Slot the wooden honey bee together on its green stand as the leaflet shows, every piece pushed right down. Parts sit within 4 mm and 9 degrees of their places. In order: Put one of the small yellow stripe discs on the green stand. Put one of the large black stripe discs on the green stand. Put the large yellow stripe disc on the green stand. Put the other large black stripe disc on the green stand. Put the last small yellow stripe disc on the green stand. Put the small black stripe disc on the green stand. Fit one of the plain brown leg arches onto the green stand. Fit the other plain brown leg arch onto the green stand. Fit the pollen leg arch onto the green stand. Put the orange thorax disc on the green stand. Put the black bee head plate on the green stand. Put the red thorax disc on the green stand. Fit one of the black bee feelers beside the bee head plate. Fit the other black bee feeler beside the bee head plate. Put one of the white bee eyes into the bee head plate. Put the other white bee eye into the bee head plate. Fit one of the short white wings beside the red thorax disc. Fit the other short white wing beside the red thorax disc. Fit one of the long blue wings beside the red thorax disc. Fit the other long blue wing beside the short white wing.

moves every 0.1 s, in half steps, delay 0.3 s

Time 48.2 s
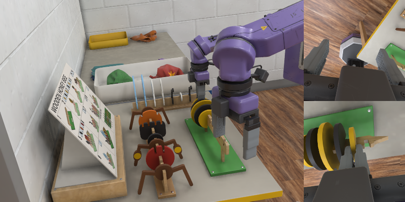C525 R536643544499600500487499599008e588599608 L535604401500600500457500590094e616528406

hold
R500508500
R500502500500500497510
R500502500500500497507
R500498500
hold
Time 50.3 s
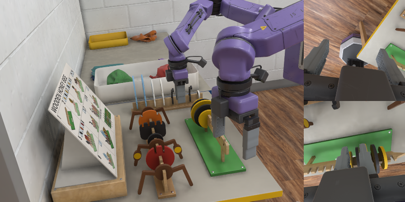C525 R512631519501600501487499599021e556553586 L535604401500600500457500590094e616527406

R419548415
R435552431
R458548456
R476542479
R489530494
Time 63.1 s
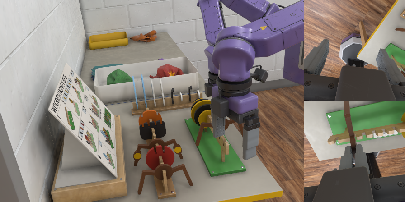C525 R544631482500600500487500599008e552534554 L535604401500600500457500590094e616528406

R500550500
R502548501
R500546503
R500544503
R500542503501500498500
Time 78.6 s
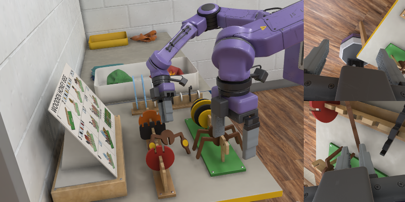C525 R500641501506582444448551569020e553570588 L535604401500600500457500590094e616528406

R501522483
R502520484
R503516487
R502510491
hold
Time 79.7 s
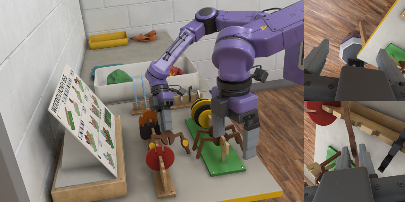C525 R499648498507579439444554563020e551573585 L535604401500600500457500590094e616528406

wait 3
R501466498
R501430498e512484514
R503392500e520476523
R512378502503500500500
R525390507511508499500
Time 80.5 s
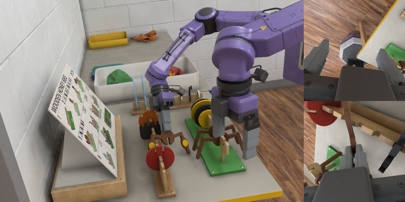C525 R499647497507579439444554563008e551572585 L535604401500600500457500590094e616528406

R540414511521516496500
R556440514531522494500
R567456515536526493500
R576470517539526493500
R579478519541528494500e514476508
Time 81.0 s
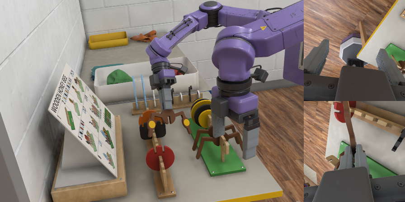C525 R502626498505582443447550568008e556566590 L535604401500600500457500590094e616528406

R583482520541528494500e509476502
R585486522541528494500
R585488522541528494500
R586494520541528494500
R586504520539528493500
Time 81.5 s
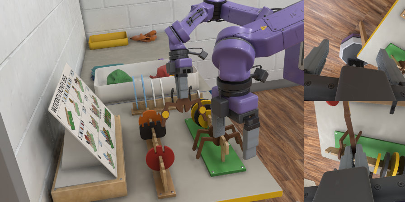C525 R519618503499595469466529590008e560560593 L535604401500600500457500590094e616528406

R583520520536524493500
R567544515525518494500e488484480
R548564510e487506490
R526564506e488518496
R513552503
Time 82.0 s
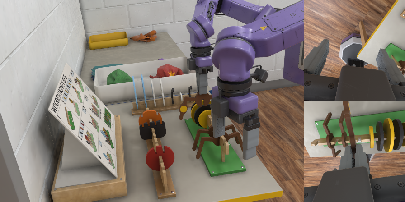C525 R534618506499600494484506598008e559552590 L535604401500600500457500590094e616528406

R504534501
R503522500
hold
R500504500
hold
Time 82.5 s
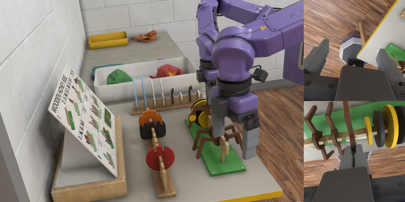C525 R541630508500600500488500599008e557554588 L535604401500600500457500590094e616528406

hold
R500508500502500501500
R500518500
R500536500504500501500
R500548500
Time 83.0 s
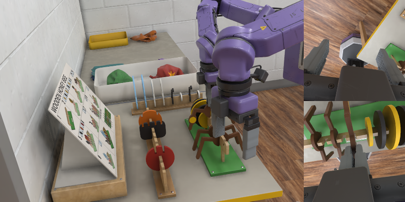C525 R541631508500600500488500599008e557554588 L535604401500600500457500590094e616528406

R500550500
R500548500
R499544502e489518494
R499542502e489520494
R502538501
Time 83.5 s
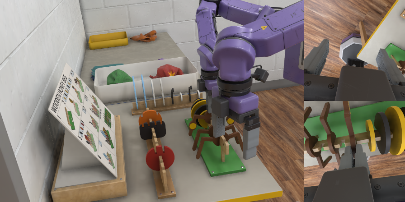C525 R541638508499600502488498599008e555555585 L535604401500600500457500590094e616528406

R502534501
R502526501
hold
hold
hold
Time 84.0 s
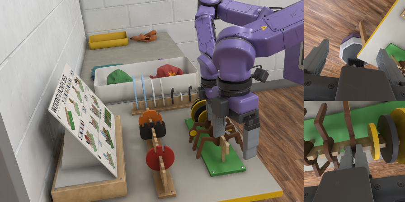C525 R540645508499600501488498599008e553558583 L535604401500600500457500590094e616528406

R499518502
hold
R499520502
hold
hold
R499510502
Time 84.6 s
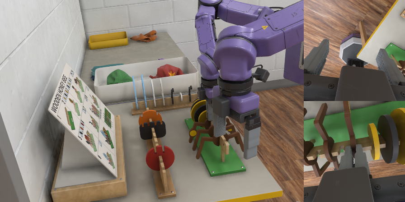C525 R540645508499600501488499599008e553558583 L535604401500600500457500590094e616528406

R500502503500500500510
R500500503500500500507
hold
R501500498
hold
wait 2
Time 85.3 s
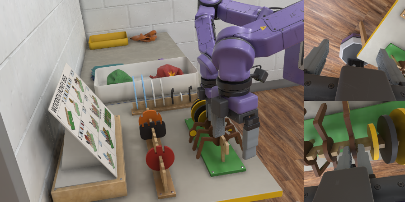C525 R540645508499600501488499599015e553558584 L535604401500600500457500590094e616528406

R490472503
R474446510
R441438522
R410450536e517504524
R386468544e507512513
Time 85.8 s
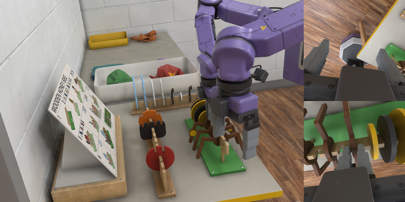C525 R540643508499600501488499599015e553557584 L535604401500600500457500590094e616528406

R375480549498500499506
R373486550
R373488550
R373488550
R373492550
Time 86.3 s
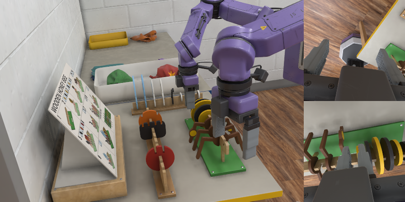C525 R519634516500600500488500599021e556558588 L535604401500600500457500590094e616528406

R376508550e470510464
R384528546e467518458
R413554536e469528462
R444570522
R474566510
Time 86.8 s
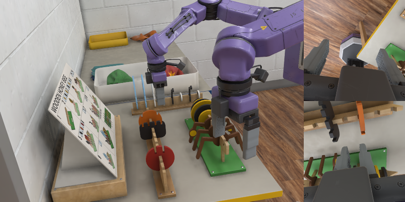C525 R493633526500600500488500599021e552558583 L535604401500600500457500590094e616528406

R490552503
R497534500
R500520500
R500510500
hold
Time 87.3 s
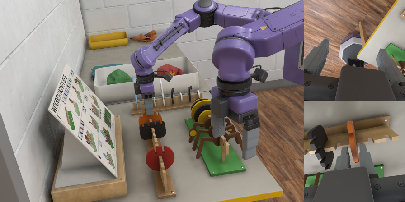C525 R484645529500600500488500599021e547563577 L535604401500600500457500590094e616528406

hold
hold
R501500498500500500479
hold
hold
hold
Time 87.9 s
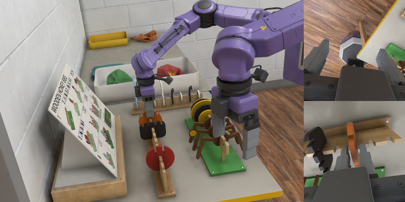C525 R483647529500600500488500599021e547564576 L535604401500600500457500590094e616528406

R500494500
R500468500
R500436500
R500400500e514470514
R504382498e518468516
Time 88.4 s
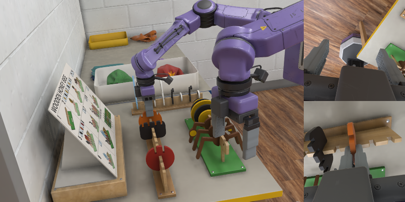C525 R484647529500600500488500599008e547563576 L535604401500600500457500590094e616528406

R521380486
R545392469
R571424449
R592456435
R605484425e513484510
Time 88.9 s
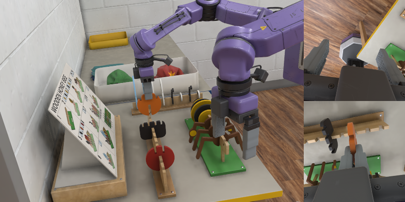C525 R485626528499600500488500599008e550558579 L535604401500600500457500590094e616528406

R609500423
R611508422
R612510420
R615510420
R615510420e492476471
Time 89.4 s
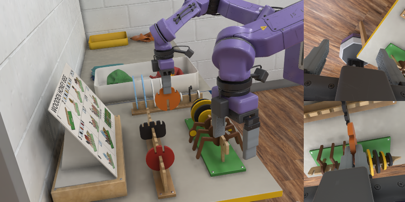C525 R504619515499600501488499599008e554552582 L535604401500600500457500590094e616528406

R613510422e490476464
R609512423e488476454
R599514430e487474452
R584516442e489478453
R562516457e490486461
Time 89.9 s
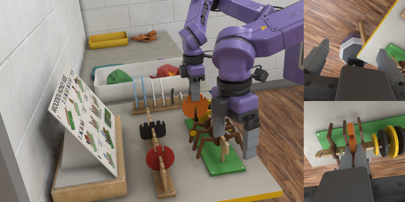C525 R528621499499600501488499599008e553547577 L535604401500600500457500590094e616528406

R542516472
R522514485
R509512495
R504508498
hold
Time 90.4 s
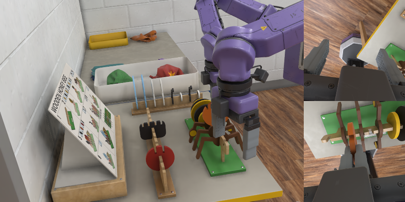C525 R542624489499600501488499599008e551543568 L535604401500600500457500590094e616528406

R500502500
hold
hold
R500508500
R500518500
R500534500
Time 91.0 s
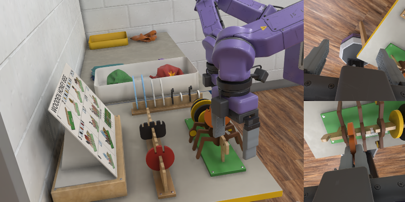C525 R543625489500600500488500599008e550543567 L535604401500600500457500590094e616528406

R500546500
R500556500e483524486
R500562500e481528485
R500556500e484526488
R500546500e489520488
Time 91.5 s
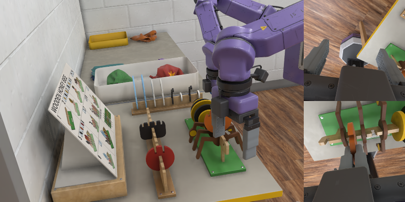C525 R543631488500600500488500599008e549544566 L535604401500600500457500590094e616528406

R500536500e490516490
R500532500e492514491
R500534500e490516490
R500534500
R500524500
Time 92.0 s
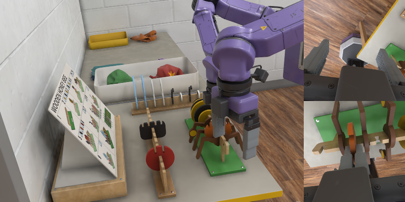C525 R543641488499600500488500599008e546549563 L535604401500600500457500590094e616528406

hold
R502514501
hold
hold
hold
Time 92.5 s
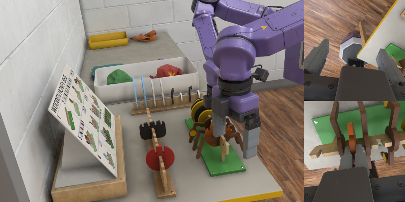C525 R543644488499600500487500599008e545550562 L535604401500600500457500590094e616528406

R502508501
R502502501501500498510
R500500500501500498507
hold
R500496500
R502492501
R499466502
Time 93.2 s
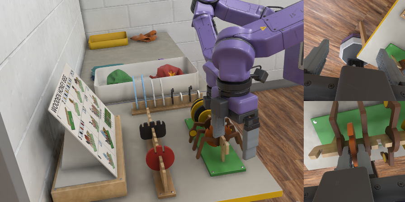C525 R543645488500600501487499599015e545550562 L535604401500600500457500590094e616528406

R492438504e517478524
R462426516e520482536
R431434529e519494543
R398460542e512510540
R382486549500500500506e504524531
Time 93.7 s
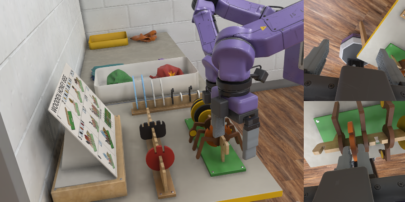C525 R542638489500600500488500599015e546548564 L535604401500600500457500590094e616528406

R374506553e497530520
R372514554500500500500e493530512
R372516554e490530503
R374518553e487530494
R374524553
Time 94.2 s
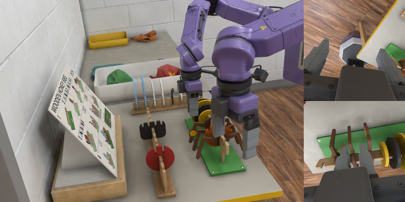C525 R520632497500600500487500599021e548550571 L535604401500600500457500590094e616528406

R378532551
R398546542
R424556532
R455554518
R478544508
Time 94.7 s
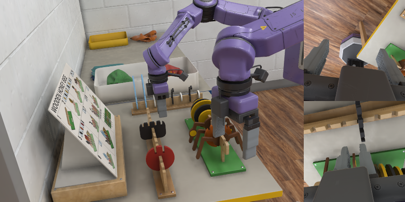C525 R494637508501600500487500599021e546557570 L535604401500600500457500590094e616528406

R493530502
R498520499
hold
hold
hold
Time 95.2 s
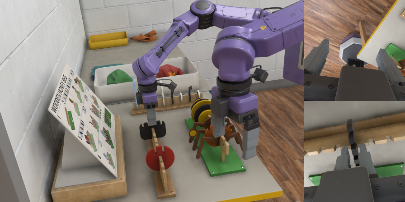C525 R486646511500600500487500599021e543562565 L535604401500600500457500590094e616528406

R500500500
hold
hold
R500500500500500500479
hold
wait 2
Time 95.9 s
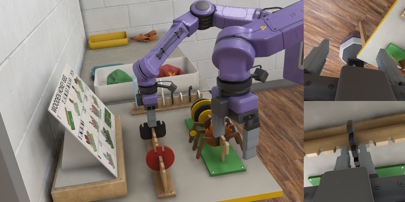C525 R486647511500600500487500599019e543562565 L535604401500600500457500590094e616528406

R500482500e502500507
R500452500
R501418498
R504390498
R520384488e517454514
R544394471e518456512
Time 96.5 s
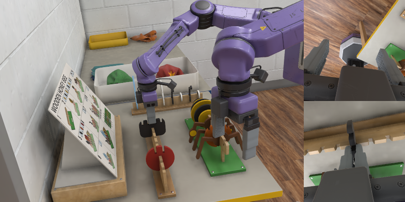C525 R486643511500600500487500599008e543562566 L535604401500600500457500590094e616528406

R570420451e517460508
R591452434e514464501
R605476425e511468493
R611492422e507470485
R612498423e503472480
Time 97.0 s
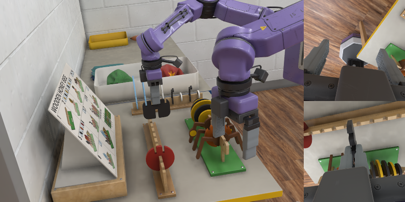C525 R493622506499600500488500599008e546553569 L535604401500600500457500590094e616528406

R612502423e501472470
R612502423e500472464
R612502423e500472454
R611502422e500472449
R611506422e500472439
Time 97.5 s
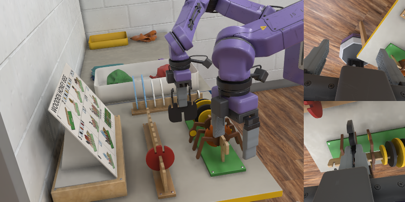C525 R516621490499600501487499599008e548546566 L535604401500600500457500590094e616528406

R603514428e499478438
R587524439e496488441
R562532457
R537534476
R516528490
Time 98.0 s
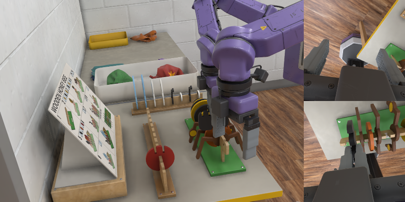C525 R539622475499600501487499599008e548540555 L535604401500600500457500590094e616528406

R505522497
hold
R500506500
R500502500
hold
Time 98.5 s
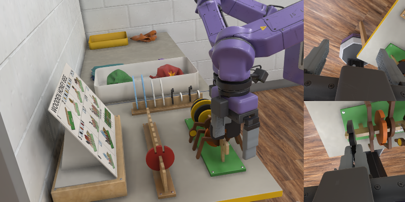C525 R545628470500600500487500599008e547541548 L535604401500600500457500590094e616528406

hold
R499508502
R499516502
R500530500501500498500
R500540500
R500546500e487524487
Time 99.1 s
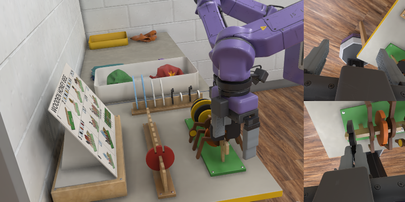C525 R545629470500600500487500599008e547541547 L535604401500600500457500590094e616528406

R502552501e487528487
R502554501e487528487
R499550502e489524488
R499546502e490522490
R500542503e492520488
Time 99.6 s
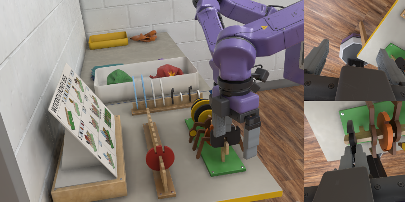C525 R545636470500600500487499599008e545544545 L535604401500600500457500590094e616528406

R502540501e492520488
R500536500
R499528502
R499520502
hold
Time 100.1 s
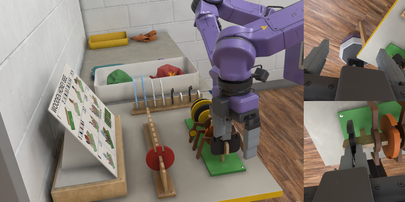C525 R545643470500600500487500599008e544547543 L535604401500600500457500590094e616528406

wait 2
R500508503
R500502503501500498510
R500500503501500498507
R498492499500500500500
R488468498
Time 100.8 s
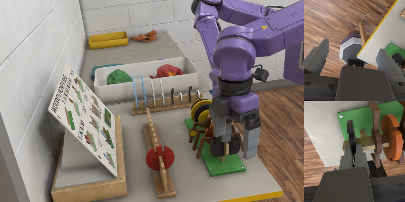C525 R545645470500600500487500599008e543548543 L535604401500600500457500590094e616528406

R472444496
R434440493e503494515
R398452490e497510508
R372472490500500500500e489526494
R361484489500500500506e488530483
